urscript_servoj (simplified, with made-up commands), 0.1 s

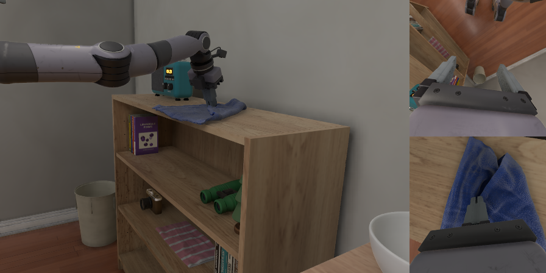R joints 86 59 -59 39 -109 76 -3, 568 -652 923, 48 -12 -87, -34 -94 -6, 2. L joints 156 -14 -123 44 -13 111 -128, 338 -44 1206, 0 0 -100, 0 100 0, 94. Torso joints 258. Camera -438 -872 1037, 95 23 -21, 24 -97 3
right: servoj([1.5006, 1.0237, -1.0261, 0.6721, -1.8966, 1.3223, -0.0501])
right: rq_move(248)
left: servoj([2.7248, -0.2522, -2.1486, 0.7597, -0.2311, 1.9359, -2.2266])
left: rq_move(0)
set_torso([0.258])

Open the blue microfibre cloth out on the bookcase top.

right: servoj([1.4996, 1.0218, -1.0265, 0.6636, -1.8971, 1.3192, -0.0551])
right: rq_move(255)
left: servoj([2.7231, -0.2548, -2.1489, 0.7553, -0.2314, 1.9378, -2.2271])
